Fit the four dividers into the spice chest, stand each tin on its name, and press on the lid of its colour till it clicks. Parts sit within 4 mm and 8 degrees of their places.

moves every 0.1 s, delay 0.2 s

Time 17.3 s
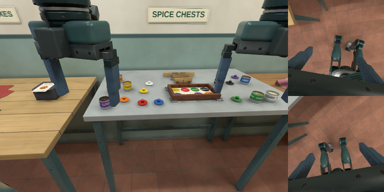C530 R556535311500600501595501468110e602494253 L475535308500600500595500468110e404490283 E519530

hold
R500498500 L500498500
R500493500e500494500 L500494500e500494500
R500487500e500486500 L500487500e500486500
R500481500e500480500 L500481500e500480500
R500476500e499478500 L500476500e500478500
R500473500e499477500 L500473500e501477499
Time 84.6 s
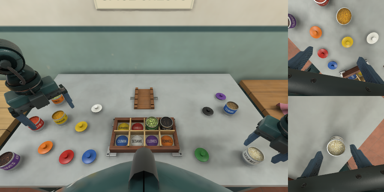C546 R597611295500600501571501429068e636545231 L426594317500600500571500571110e372537265 E500546

R501519499
R500515500
R500509500
R500504500
hold
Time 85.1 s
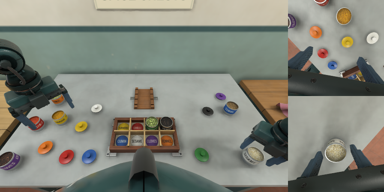C546 R597619295500600501571500429068e636545233 L426594317500600500571500571110e372537265 E500546

hold
R500500500500500500460
R500500500500500500460
R500500500500500500460
R500500500500500500460
R500500500500500500460
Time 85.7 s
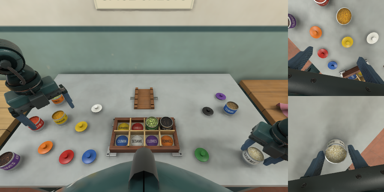C546 R597619295500600501571501429050e636545233 L426594317500600500571500571110e372537265 E500546

R500500500500500500490
R500500500500500500490
R500500500500500500490
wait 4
R498486500
R493471501
R477466504
R461469506
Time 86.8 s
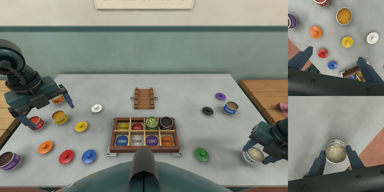C546 R596615295500600501571501429049e636545232 L426594317500600500571500571110e372537265 E500546

R451477508
R448484508
R446490507e486478563
R444492507
R445494509
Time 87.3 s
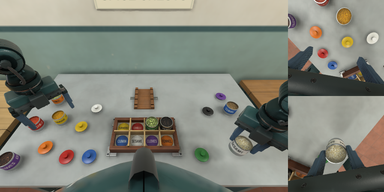C546 R574602298500600501571500429049e634537258 L426594317500600500571500571110e372537265 E500546

R443496509
R444498508e457486559
R443498508e451488555
R443499509e449490548
R444500510e447495541
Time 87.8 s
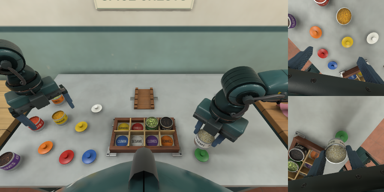C546 R544600302500600501571500429049e613528291 L426594317500600500571500571110e372537265 E500546

R444501509e444499536
R444501509e445499529
R443502509
R446503509
R452502508
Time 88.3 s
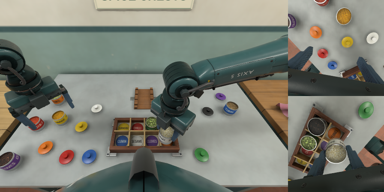C546 R514600307500600500571500429049e584526309 L426594317500600500571500571110e372537265 E500546

R461502507
R478501505
hold
R500500501
hold
